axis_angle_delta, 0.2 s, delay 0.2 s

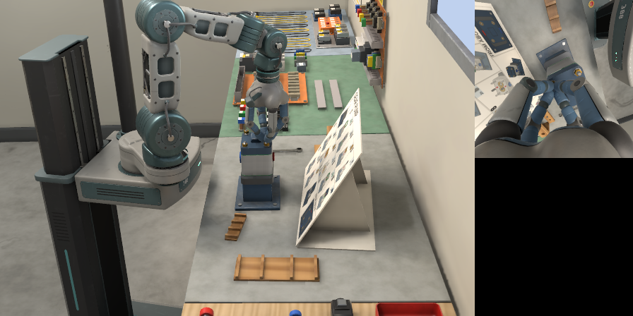R 378 84 1004, -7 5 -100, -51 86 8, 7, tips 0 -13 158, 13 0 158, 0 13 158, -12 0 157. Base. Camera 767 -1436 1713, -27 86 -44, 96 27 -5

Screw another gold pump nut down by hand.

position: 0.0 0.0 -0.7; rotation: 0.07 -0.05 1.00 52.8; gripper: 0.5; thumb: 0.0 0.0 -0.1; index: 0.0 0.0 -0.1; middle: 0.0 -0.1 -0.1; ring: 0.1 0.0 0.0
base: 0.0 0.0 0.0
